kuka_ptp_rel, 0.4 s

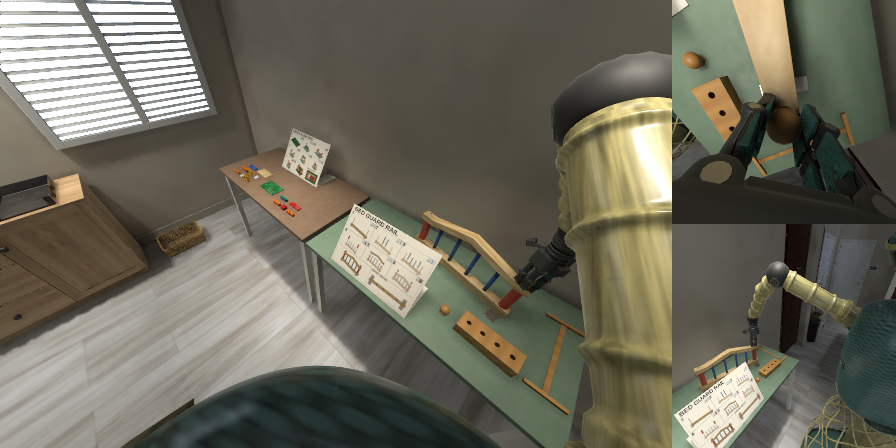R joints 119 -5 -31 94 50 -41 103, 762 -441 219, 1 1 -100, 38 -92 0, 34. Torso joints 790. Base. Camera 128 28 885, 69 26 -68, 35 -94 0

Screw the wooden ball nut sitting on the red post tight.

PTP_REL {A1 0.19, A2 0.04, A3 0.25, A4 0.11, A5 -0.47, A6 0.58, A7 -1.40}
GRIP(47.5)
SET_base({forward 0.0, left 0.0, turn_left 0.04})
